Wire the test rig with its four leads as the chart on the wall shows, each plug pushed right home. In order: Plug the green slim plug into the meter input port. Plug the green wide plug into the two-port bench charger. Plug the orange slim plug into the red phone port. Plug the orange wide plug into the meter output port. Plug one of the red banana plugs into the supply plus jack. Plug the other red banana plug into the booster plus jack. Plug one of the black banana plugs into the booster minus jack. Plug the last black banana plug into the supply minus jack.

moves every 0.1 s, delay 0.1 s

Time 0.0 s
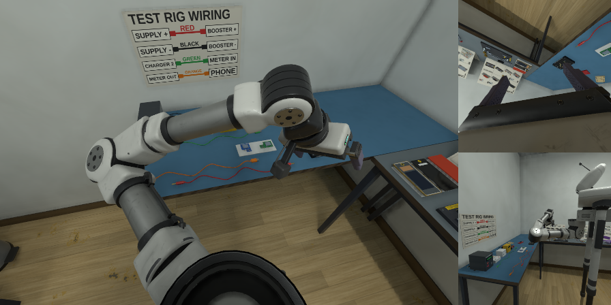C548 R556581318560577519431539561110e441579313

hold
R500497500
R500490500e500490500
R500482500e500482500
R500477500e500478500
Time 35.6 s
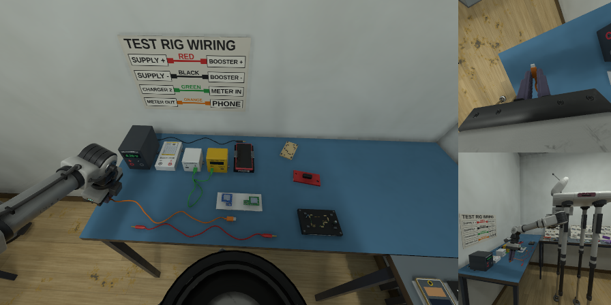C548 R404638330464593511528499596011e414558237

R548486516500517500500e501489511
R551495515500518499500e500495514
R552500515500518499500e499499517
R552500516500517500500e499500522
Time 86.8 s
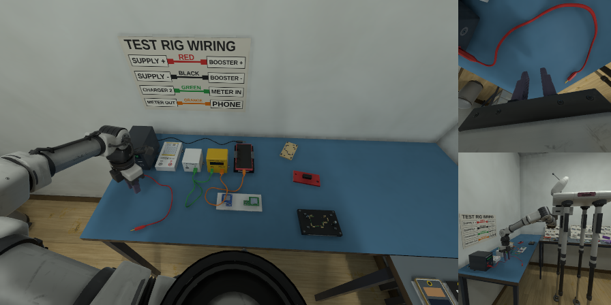C548 R417651340488598486578501437024e417553267

R513500478490513509500e499505501
R512500479490513510500e500502503
R512500478490513511500e502500507
R512500478491514511500e500504504
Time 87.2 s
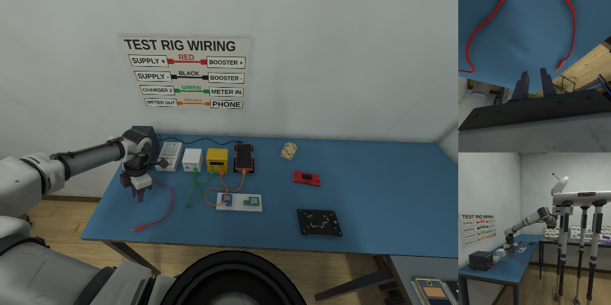C548 R422651331470593476564501423024e417554268

R512500479492514511500e501502505
R512500480492513512500e503498510
R512501481492513512500e501505510
R512503481493513512500e500510510
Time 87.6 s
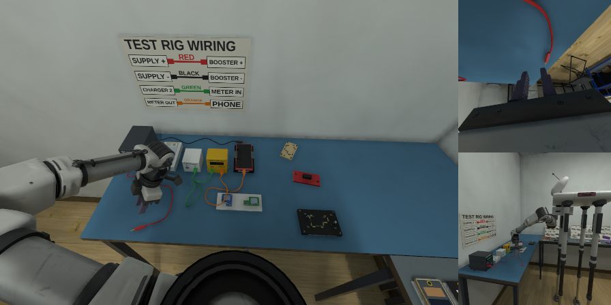C548 R427651322450582474547501412024e418555271

R510506484495512512500
R507508488496511510500
R505511493497507506500
R502512497
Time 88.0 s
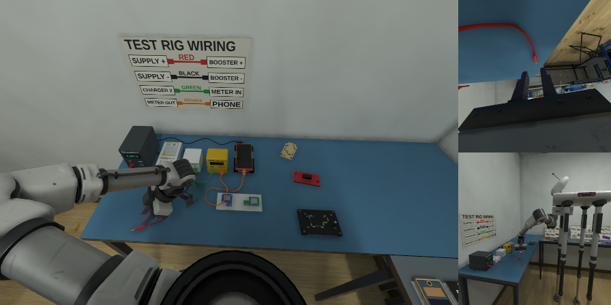C548 R431653316435572478532501405024e418557275

R501510499
R500506499
hold
R500501500
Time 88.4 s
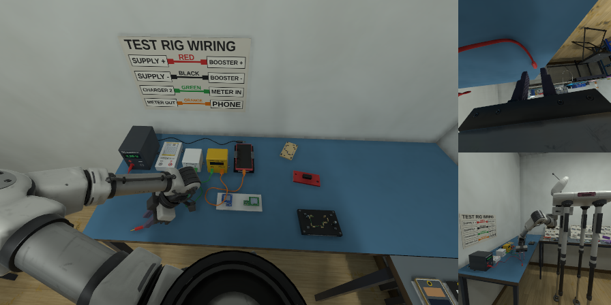C548 R431658315433571479530500405024e419561278

hold
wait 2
R496504499
R491508498500501500500
R488511497
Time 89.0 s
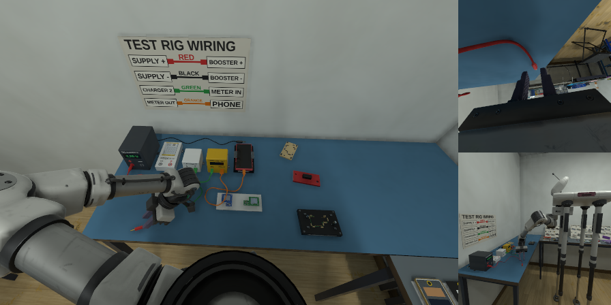C548 R430659315433571479530500405024e418561277

R488511497500501500500
R490510497
R492508498
R494506499
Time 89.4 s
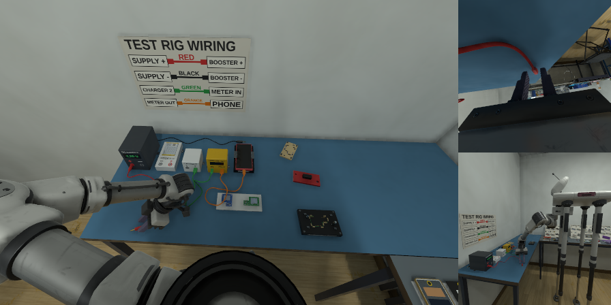C548 R425664314432571479529500404024e417563275

R496504499
hold
hold
R500500500500500500476
hold
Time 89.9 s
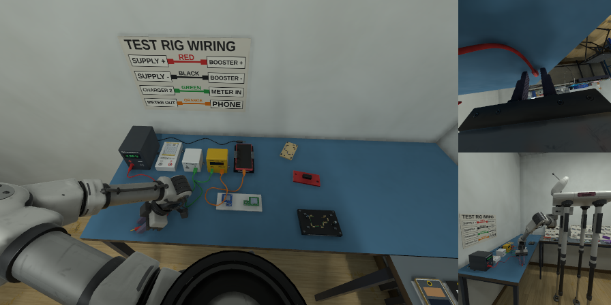C548 R424665313432571480529500404024e417564275

hold
hold
hold
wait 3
R501490501501500499500
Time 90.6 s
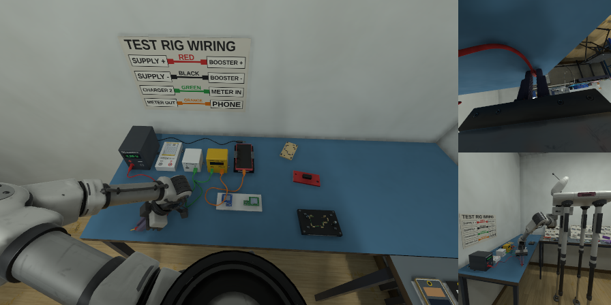C548 R424665313432571480529500404009e417564275

R503481503501498498500
R505479505502494493500
R509482507504490488500
R510483509506489487500
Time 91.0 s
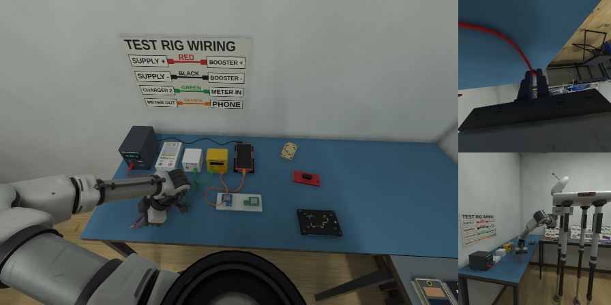C548 R425659315437574478533500406009e417560271

R511484510507488487500e498493483
R513485512507488487500e498495485
R513486513508488487500e497498483
R513487514508488487500
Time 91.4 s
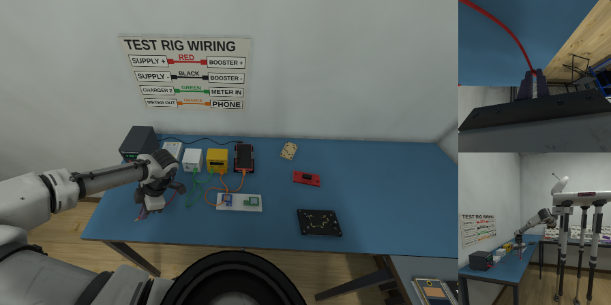C548 R431651320459588477551501414009e415556262

R513486515509488487500
R513486515509489488500
R512487516510489489500
R512488518511488489500
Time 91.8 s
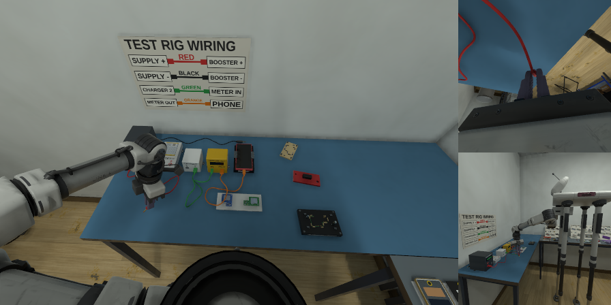C548 R437645326480597484565501424009e414558256

R511489520511488489500
R508493522511489490500
R506497524512489490500e497513491
R503501525512488491500e497514492
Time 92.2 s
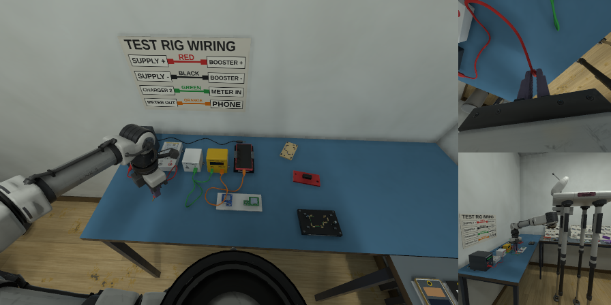C548 R441641335497600498577501436009e412563251

R501503525513488491500e497518491
R500503526513488492500
R499502526513488493500
R499501526514489494500
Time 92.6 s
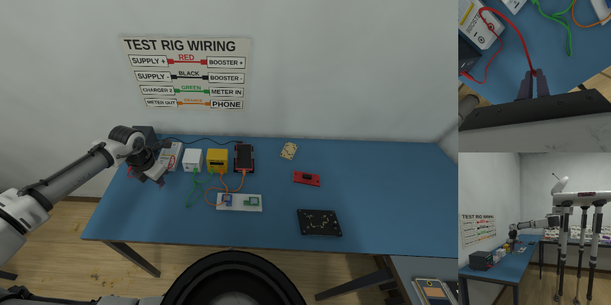C548 R441642346509598517587501451009e411571249

R499500526515489494500
R498499526515488494500e499518493
R498500526514488495500
R498503526514488496500
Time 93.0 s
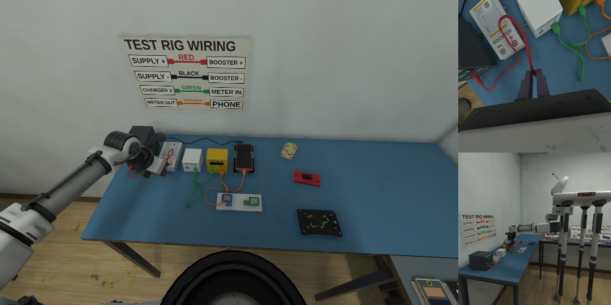C548 R441642357512591539595501467009e411579246

R498504526515489497500
R497505524516489497500
R497507523515488498500
R497508520514489499500e504527498
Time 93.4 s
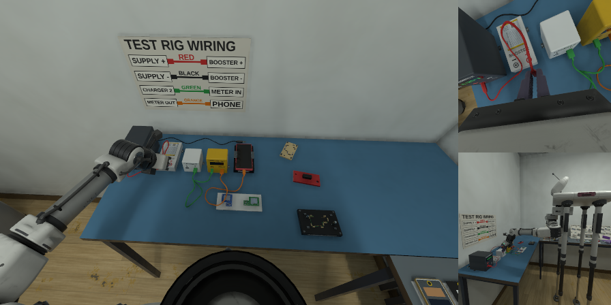C548 R440643366510582557598501482009e412587245

R498508517512491499500e505527499
R498508513507495500500e504520502
R499508511e502510507
R499506508e501505507
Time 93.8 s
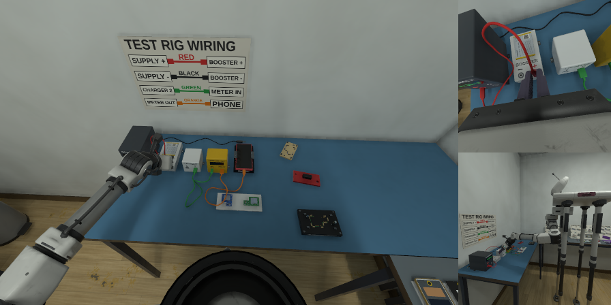C548 R439647374503571570600501495009e413599246

R499504504e501504504
R500502502e500501501
Re500500501
hold
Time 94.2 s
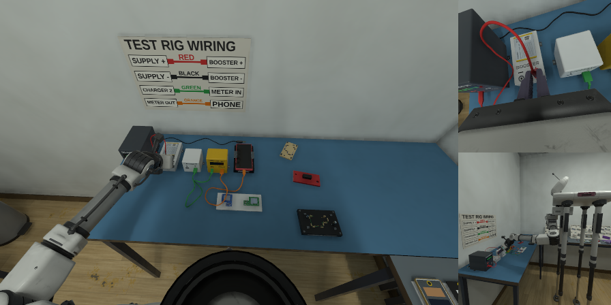C548 R439649376502571570600502495009e414599247

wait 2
R500501501
R500503502499500499500
R500504502498500499500
R499505502
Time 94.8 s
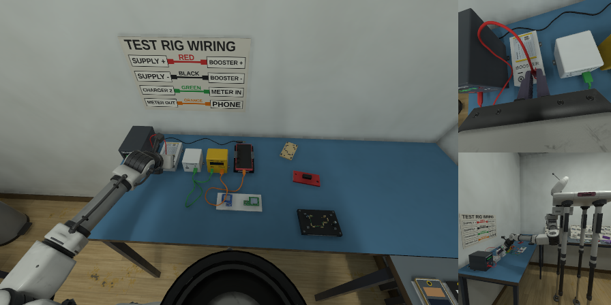C548 R439649377503572569600501495009e414599248

R499505502499500500500
R500505502
R501505502
R500505501
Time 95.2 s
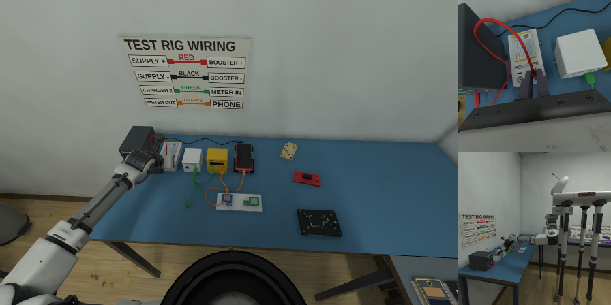C548 R439651378503573568600500495009e414600250

R500505500
R500507500
R500509501
R500508501e500501502
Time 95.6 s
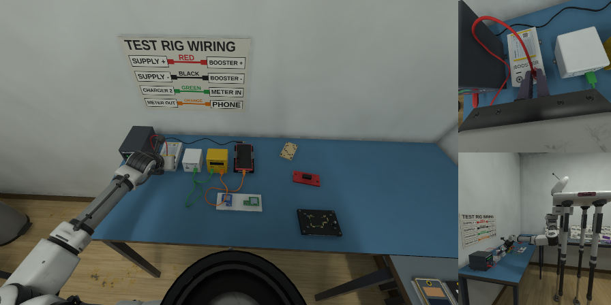C548 R438653378503573569600501495009e414601250

R500506501e500500502
R500507501
R500509501
R500511502
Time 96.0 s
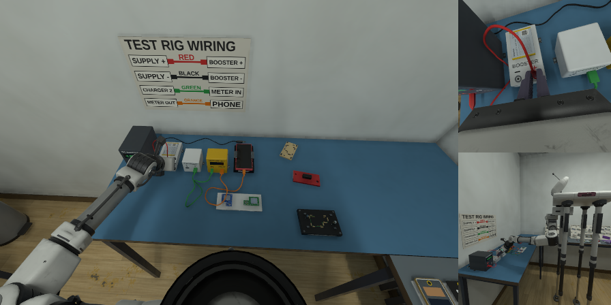C548 R438654378503573569600501495009e414602250

R500511502
R500511501
R500512501
hold
